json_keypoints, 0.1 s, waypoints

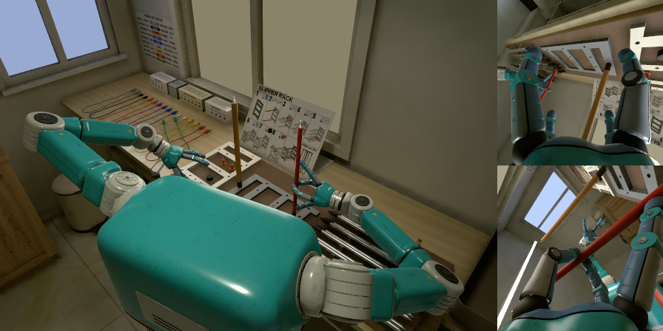R 461 -21 200, 9 100 0, -100 9 0, 5, tips 0 -9 122, 96 0 109, 0 9 123, -97 0 107. L 385 326 191, 30 -69 -66, 1 70 -72, 126, tips 0 72 123, 73 0 123, 0 -72 123, -73 0 123. Base. Camera -363 -321 946, 69 40 -61, 48 -88 -3
{"right": {"points": [450.2, -140.3, 200.2, 473.0, -21.8, 200.2, 448.2, -19.7, 200.3], "thumb": [0.0, -9.3, 122.4], "index": [95.6, 0.0, 109.0], "middle": [0.0, 9.0, 122.7], "ring": [-97.0, 0.0, 107.3]}, "left": {"points": [348.8, 408.6, 270.1, 385.8, 377.3, 138.2, 384.3, 275.4, 242.9], "thumb": [0.0, 72.4, 122.8], "index": [72.9, 0.0, 122.9], "middle": [0.0, -72.3, 122.9], "ring": [-72.8, 0.0, 122.9]}, "base": [0.0, 0.0, 0.000]}

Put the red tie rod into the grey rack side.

{"right": {"points": [448.3, -139.7, 196.2, 468.7, -21.0, 196.3, 448.7, -19.2, 196.3], "thumb": [0.0, 15.7, 101.9], "index": [89.9, 0.0, 113.8], "middle": [0.0, -25.9, 89.7], "ring": [-91.8, 0.0, 111.7]}, "left": {"points": [349.2, 408.0, 270.3, 386.8, 376.9, 138.5, 384.1, 274.7, 242.9], "thumb": [0.0, 72.9, 122.9], "index": [72.7, 0.0, 122.8], "middle": [0.0, -72.5, 122.9], "ring": [-72.7, 0.0, 122.9]}, "base": [0.0, -0.1, 0.001]}
